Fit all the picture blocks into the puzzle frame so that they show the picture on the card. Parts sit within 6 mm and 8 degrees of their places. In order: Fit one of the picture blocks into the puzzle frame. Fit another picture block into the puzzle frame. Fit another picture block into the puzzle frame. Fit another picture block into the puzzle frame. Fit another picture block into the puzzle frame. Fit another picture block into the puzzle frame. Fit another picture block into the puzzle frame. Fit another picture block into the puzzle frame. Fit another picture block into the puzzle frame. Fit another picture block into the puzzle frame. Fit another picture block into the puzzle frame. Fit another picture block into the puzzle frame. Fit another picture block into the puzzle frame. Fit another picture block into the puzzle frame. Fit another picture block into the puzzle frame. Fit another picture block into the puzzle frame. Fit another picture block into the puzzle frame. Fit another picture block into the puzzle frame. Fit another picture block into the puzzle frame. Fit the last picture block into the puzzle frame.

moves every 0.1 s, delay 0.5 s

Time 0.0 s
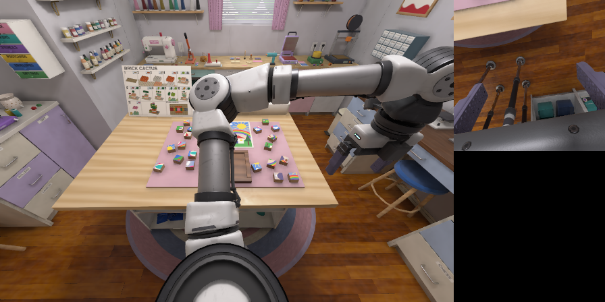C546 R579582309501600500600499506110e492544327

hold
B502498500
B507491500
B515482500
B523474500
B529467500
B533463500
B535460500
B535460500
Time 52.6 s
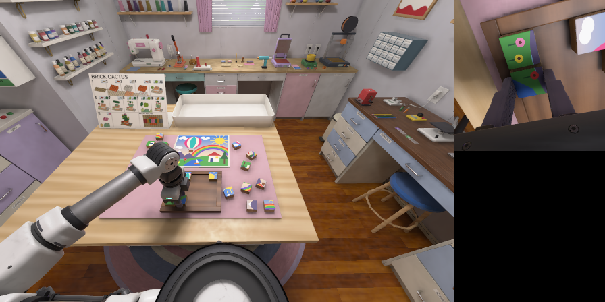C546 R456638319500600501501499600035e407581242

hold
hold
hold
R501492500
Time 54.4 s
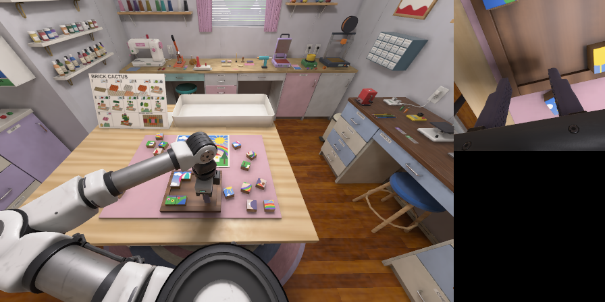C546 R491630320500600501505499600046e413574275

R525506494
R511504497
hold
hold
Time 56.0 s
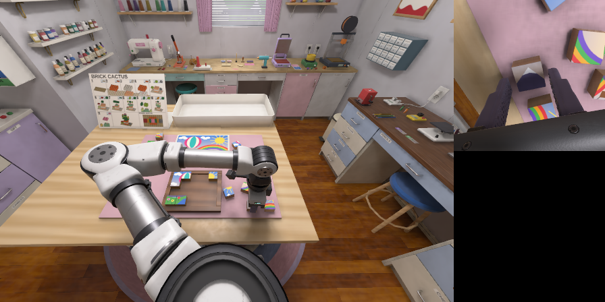C546 R522639315500600501509499600046e432574306

hold
hold
R500500500500500500495
hold
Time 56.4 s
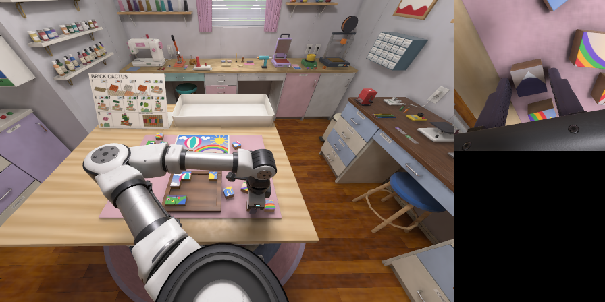C546 R522640315500600501509499600036e432575306

hold
R498492500500501500500e499500498
R496482501500502500500
R490475503500506500500
R482474505500511500500
R465479509500520500500
R449485513500529500500
R437491515500535500500
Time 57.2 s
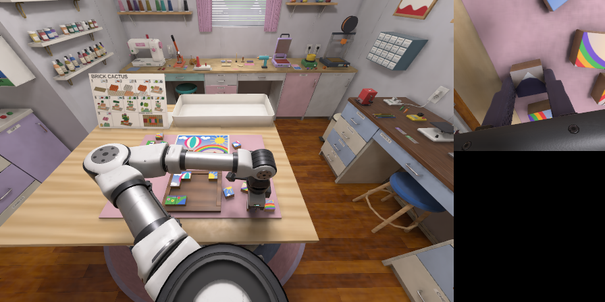C546 R521637315501600501510499599035e431575305

R433495515500538500500e468517438
R431498514500540501500e474519440
R430500513500540501500
R430502511500540501500
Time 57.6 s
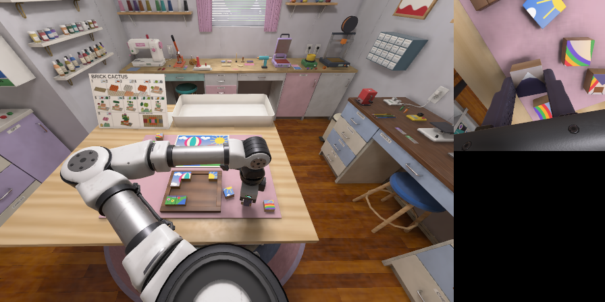C546 R511629318501600501530499595035e421573292

R432503509500539501500
R435505508501538501500
R441507507501535501500e497512468
R456508505500527501500
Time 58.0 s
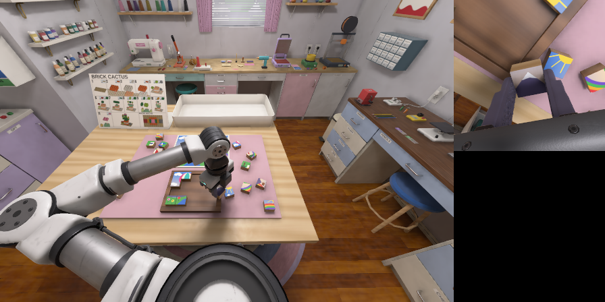C546 R484628323502600501574498568035e410580268

R473507504500518501500
R488504502
hold
hold
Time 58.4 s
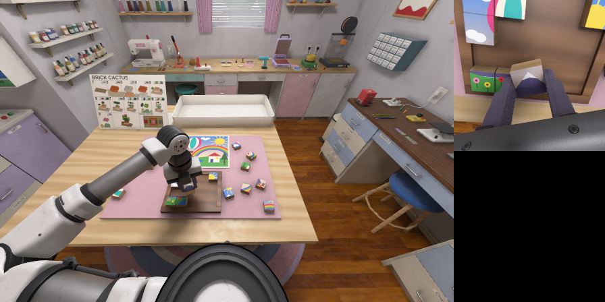C546 R457630327502600501598498521035e407585250

hold
R500502500
R500504500
R500505500
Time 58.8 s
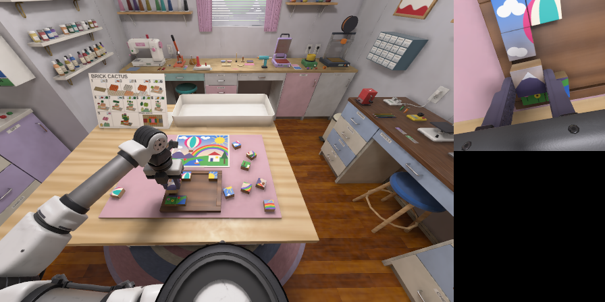C546 R447631328501600501600499500035e407585247

R500506500
R500506500
R500506500
R500506500
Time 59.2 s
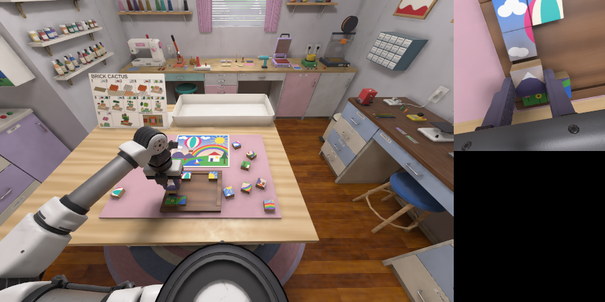C546 R447631328501600501600499500035e407585247

R500506500
R500506500
R500506500
R500506500
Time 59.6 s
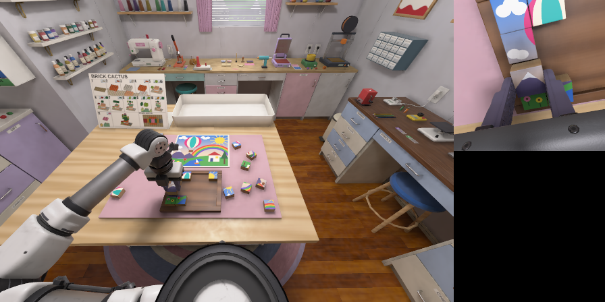C546 R447634328501600501600499500035e407586247

R499506500
R499504500
R499503500500500500511
hold
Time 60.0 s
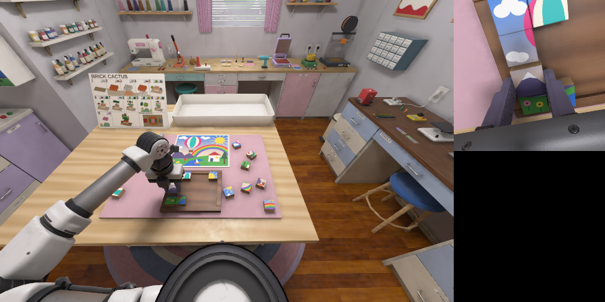C546 R447636328501600501600499500035e407587247

hold
hold
hold
hold
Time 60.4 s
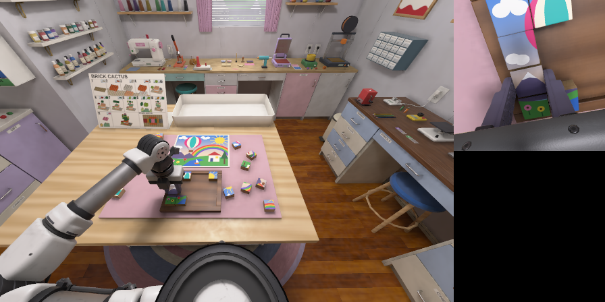C546 R447638328501600501600499500035e407588247

R499492500
R497485500500498500500
R491482500500494500500
R483484500500488500500
R467489501500477500500
R452494501500466500500
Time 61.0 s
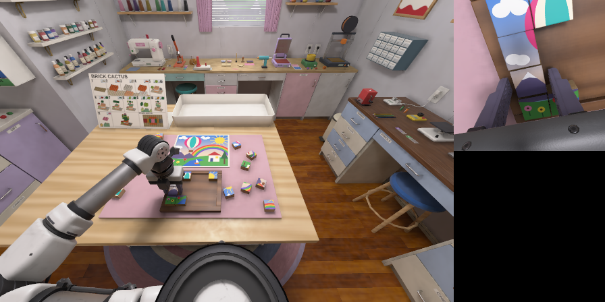C546 R447638328501600501600499500046e407588247

R441498500500459500500e501500484
R438499500500456500500e501502488
R437501501500455500500
R437503501500455500500
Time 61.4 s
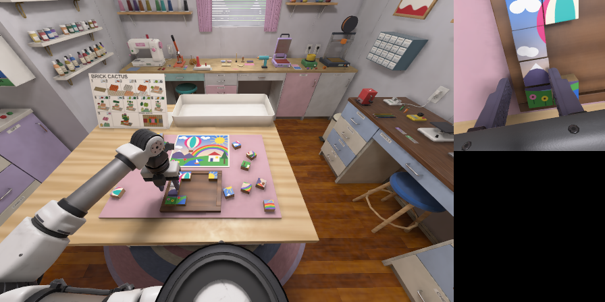C546 R442631328501600501599499511046e407584244

R439503501500457501500
R445505500500461501500
R459506501500471501500
R473507501500481500500
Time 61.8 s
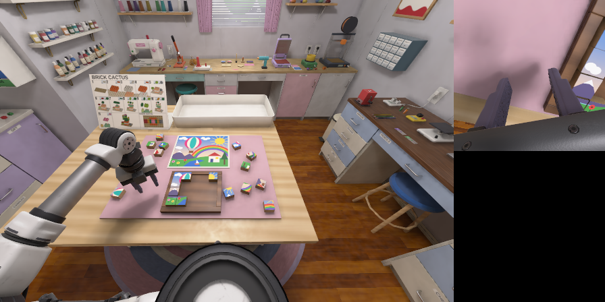C546 R419631328501600501577499564046e407586239

R488505501500491500500
R496502500
hold
hold
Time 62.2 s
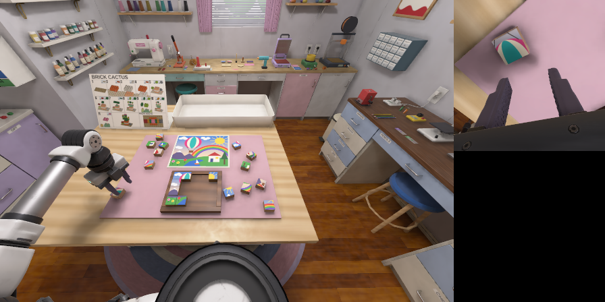C546 R395633328501600501530499595046e407585239

R500505500
R500509500
R501512500
R501512500
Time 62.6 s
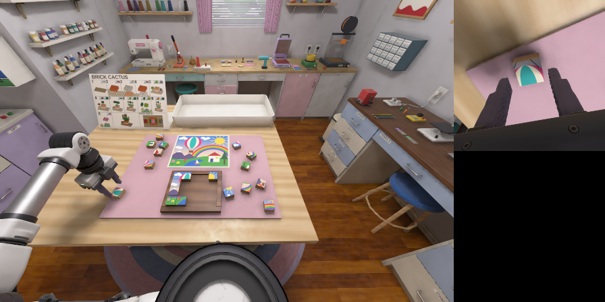C546 R390634328501600501518499598046e407585240

R500509500
R499505500500500500484
R500502500
R500502500
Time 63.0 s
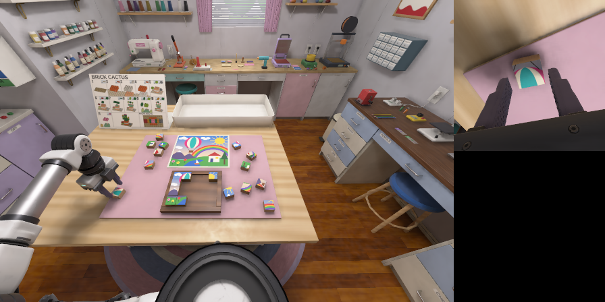C546 R391637328501600501519499598046e407587240

hold
hold
hold
hold
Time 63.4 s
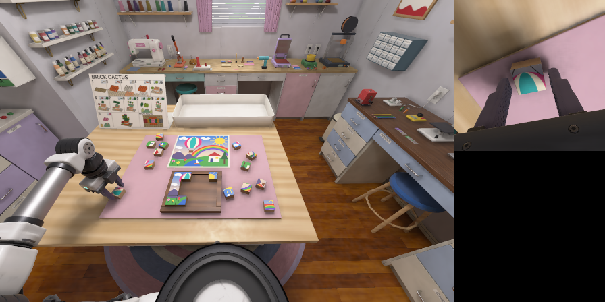C546 R391640328501600501519499598046e407588239

R500500500500500500495
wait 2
R502492500500499500500
R504482501500497500500
R509474502500493501500
R516474502500487500500
R531479504500476500500
R545485506500466500500e499497504
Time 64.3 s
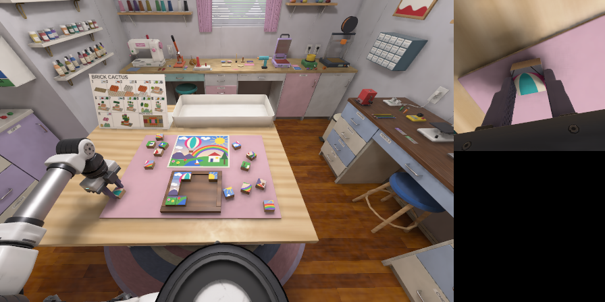C546 R390640328501600501519499598035e407588239

R556492507500459500500e500502507
R559496508500455499500
R560497508500453499500
R560500507500453499500
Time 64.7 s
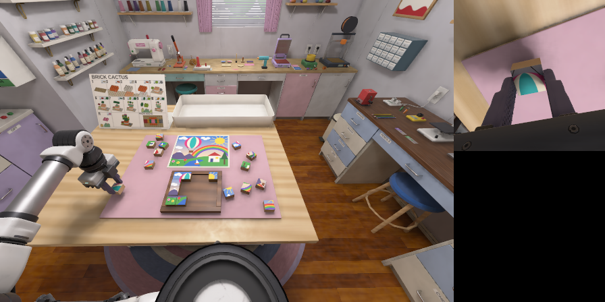C546 R397629329500600501500499600035e407583240

R561501508501453500500
R560502508501453500500
R558504507500455499500
R552506507500459499500
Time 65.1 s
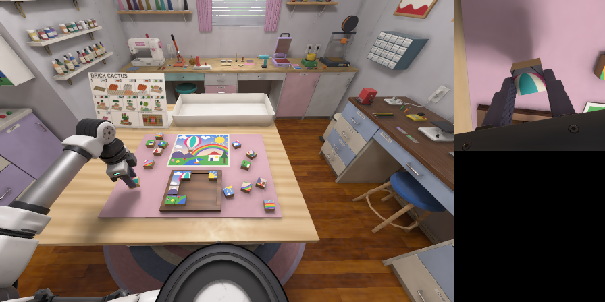C546 R420626332500600501443499582035e407581244

R539508505500469499500
R525507503500480499500
R512505501500490499500
hold
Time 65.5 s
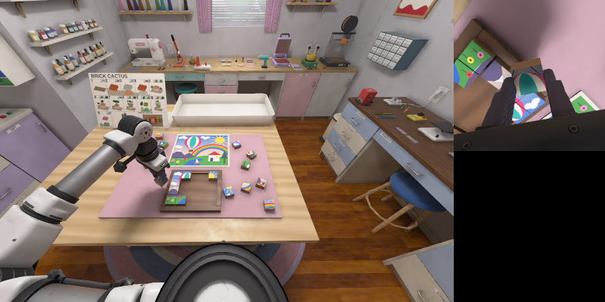C546 R442626335499600501408499539035e407580254

hold
hold
R499505500
R500510501e500510500
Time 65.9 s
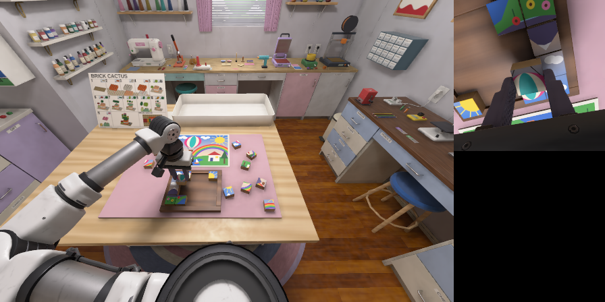C546 R456629337500600501400500502035e408580261

R499513501e500514499
R499512502e500509500
R499510501e499505498
R499506501
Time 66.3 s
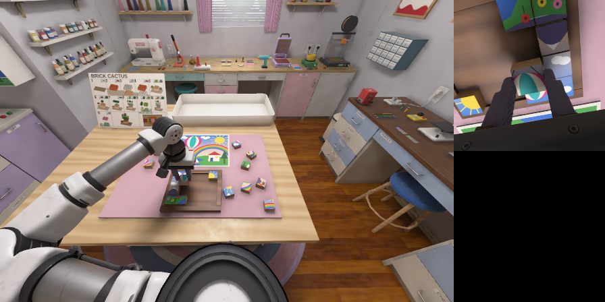C546 R456630337500600501400500501035e408580261

R499502501
hold
hold
R500500500501500500511
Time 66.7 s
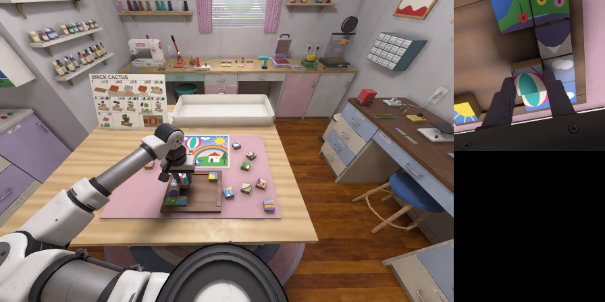C546 R456635337500600501400500501035e408585261

hold
hold
hold
hold
hold
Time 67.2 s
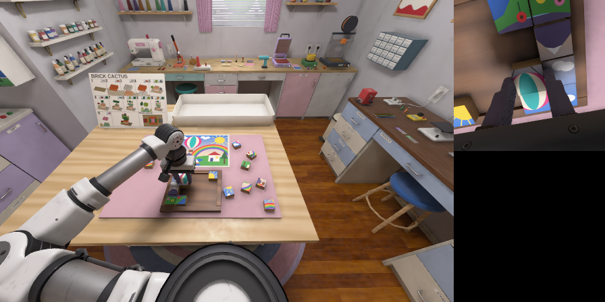C546 R456636338500600501400500501035e408585261

R508494498499498500500
R518488496499496500500
R535486493500493500500
R548489490500490500500
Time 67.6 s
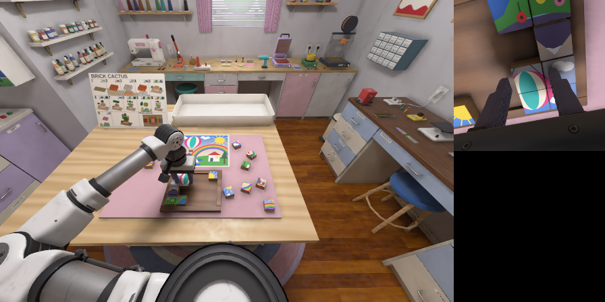C546 R456636338500600502400500501046e408585260

R560494488500488500500
R563498487500487500500e513496541
R563502487500487500500e515499544
R557505488499488499500e519501543
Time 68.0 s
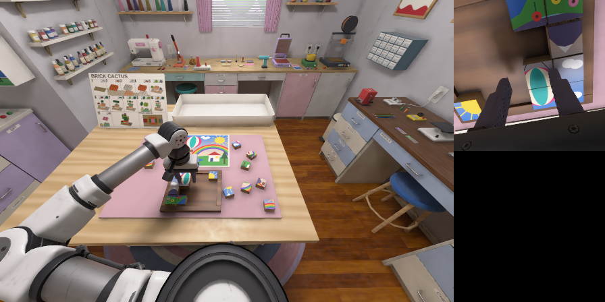C546 R463632336500600501400500495046e409583264

R543506491499490499500e515502533
R527506494500494499500
R513504497500497500500
hold
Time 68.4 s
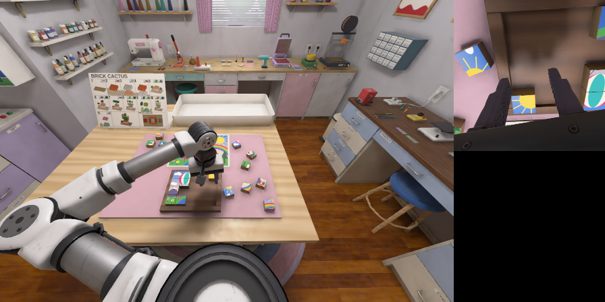C546 R487630331500600501402500478046e414580279

hold
hold
R500505500
R500510500
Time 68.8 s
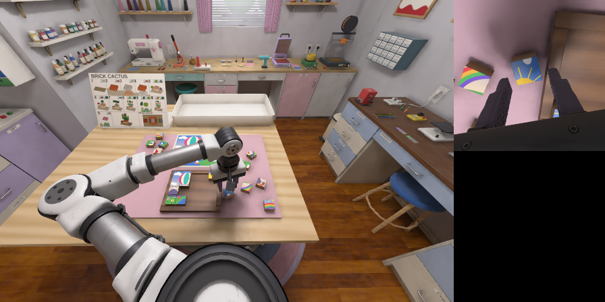C546 R500633328500600501405500469046e419581289

R500513500
R499512500
R500509500
R500505500500500500484
R500503500
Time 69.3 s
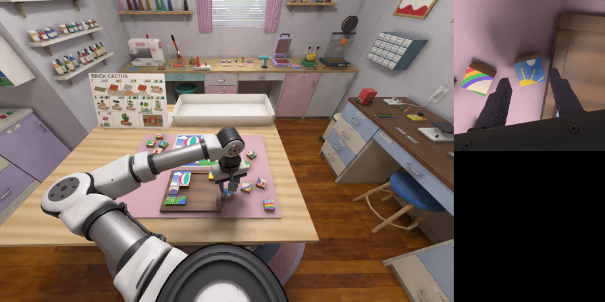C546 R500634328500600500405500469046e419582290

R500502500
hold
hold
hold
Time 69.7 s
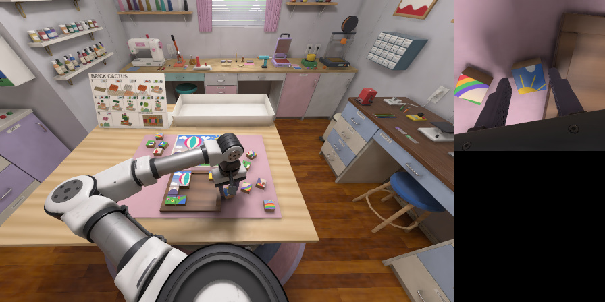C546 R500638329500600500405500469046e419584289

R500500500500500500495
hold
hold
R499492501500502500500
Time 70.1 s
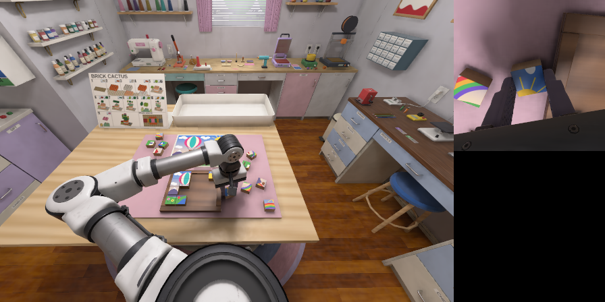C546 R500639328500600500405500469035e419584289

R497482502500506500500
R495475503500510500500
R493474505500514500500
R488479509500525500500
R483485512500536499500e495502491
R479492514500544500500
R478496516501548500500
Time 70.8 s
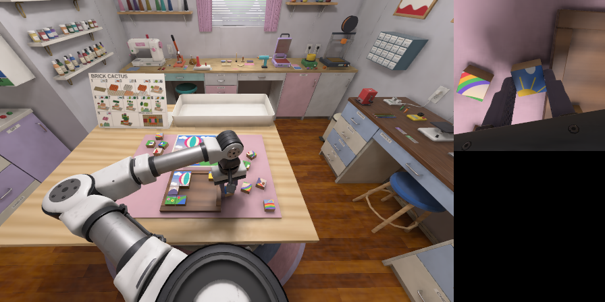C546 R499633329500600500403500476035e419581289

R477499516501550500500
R477499516500550500500
R477500516500550501500e496493492
R477502516500549501500
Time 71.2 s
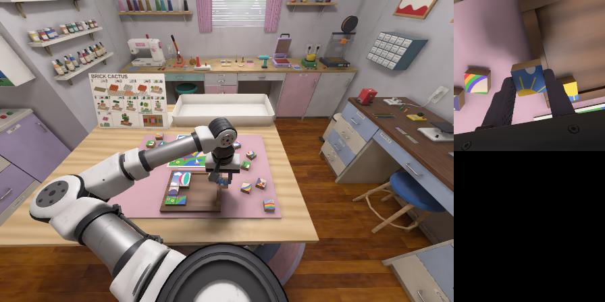C546 R493627333501600500402501520035e417581286

R478504515501548500500e497494491
R480507514501544500500
R484507511501533501500
R491507506500521501500
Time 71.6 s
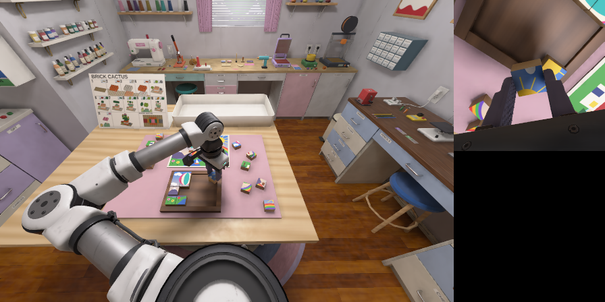C546 R484627340501600501437500578035e415581282

R496505503500511500500
R499502501500504500500
hold
hold
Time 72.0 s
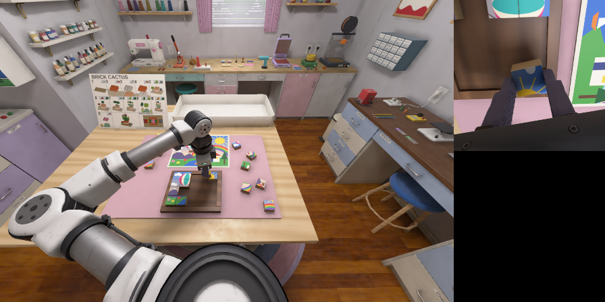C546 R476629345501600501491499600035e414581279

hold
R499505500
R499510500
R500514500
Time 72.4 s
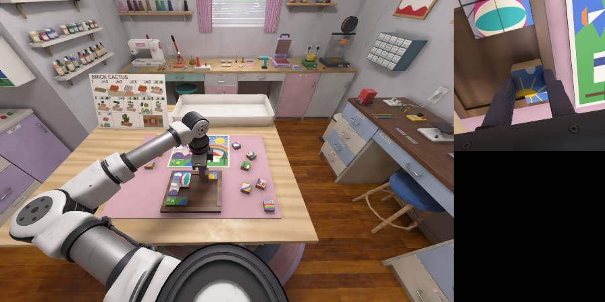C546 R475631346500600501501499600035e414581279

R501514500
R501512501
R502508502
R502505501
R501503501500500500511
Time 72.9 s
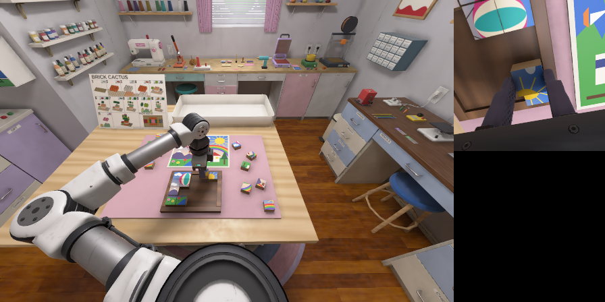C546 R475633346500600501500499600035e414583279

hold
hold
hold
hold
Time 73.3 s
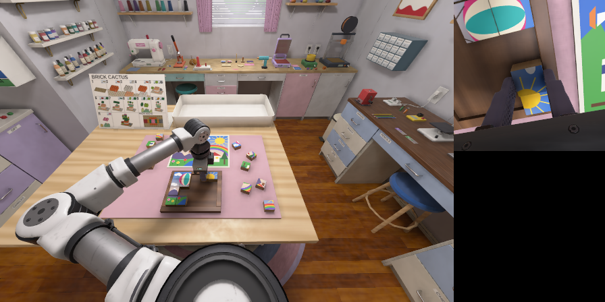C546 R475637347500600501500499600035e414584280

hold
hold
hold
R501493501
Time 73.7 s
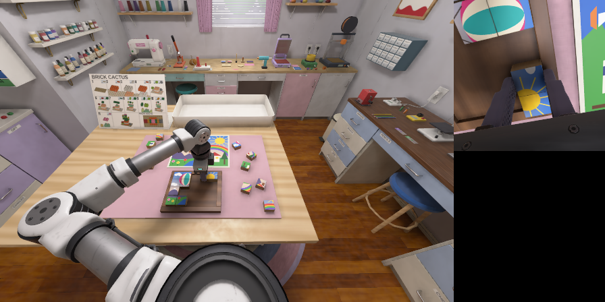C546 R475638347500600501500499600046e414585280

R502487502500499500500
R506484508500498500500
R511487515500496500500
R521490530500492500500
R530494543500489500500
R537498552500487500500
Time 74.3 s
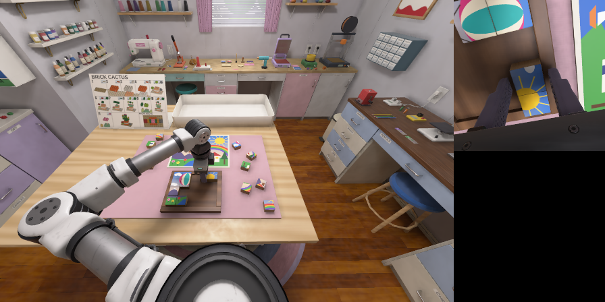C546 R475636347500600501500499600046e414583280

R540500555500485500500e541502554
R541501557500484499500
R541502557500485499500
R538504555501486500500
